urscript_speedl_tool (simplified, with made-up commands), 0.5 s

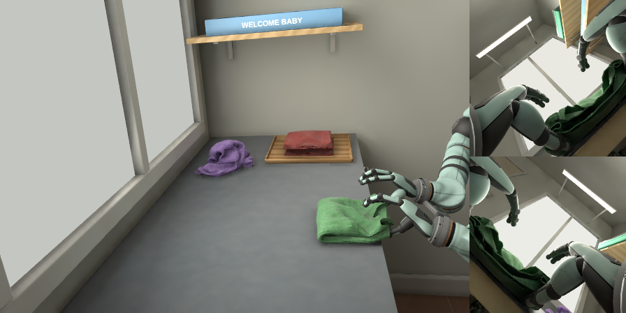R 300 461 963, -93 38 2, -38 -93 1, 72, tips 13 -3 105, 18 82 106, 3 82 105. L 274 460 837, -84 38 38, 34 93 -15, 72, tips 13 3 104, 18 -82 105, 3 -81 105. Base. Camera 1290, -3 32 95, 100 9 0

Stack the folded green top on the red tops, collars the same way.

right: speedl(in_tool([-0.002, 0.007, 0.018, 0.00, 0.00, 0.00]), a=5)
right: rq_move(27)
right: set_thumb([0.000, 0.000, 0.000])
right: set_index([0.000, 0.000, 0.000])
right: set_middle([0.000, 0.000, 0.000])
left: speedl(in_tool([-0.003, -0.007, 0.018, 0.00, 0.00, 0.00]), a=5)
left: rq_move(27)
left: set_thumb([0.000, 0.000, 0.000])
left: set_index([0.000, 0.000, 0.000])
left: set_middle([0.000, 0.000, 0.000])
set_base([0.000, 0.000, 0.000])
